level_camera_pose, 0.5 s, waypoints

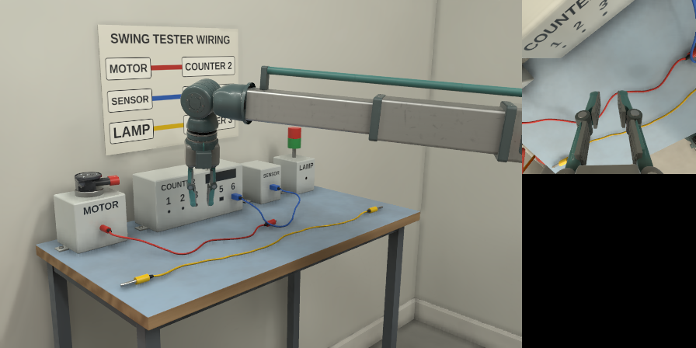R -130 329 1159, -5 98 19, 98 1 20, 25. Base. Camera 426, 0 23 97, 100 0 0
R467582540495598519598501520025 B500500500

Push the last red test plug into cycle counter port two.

R497591554502600508597500476025
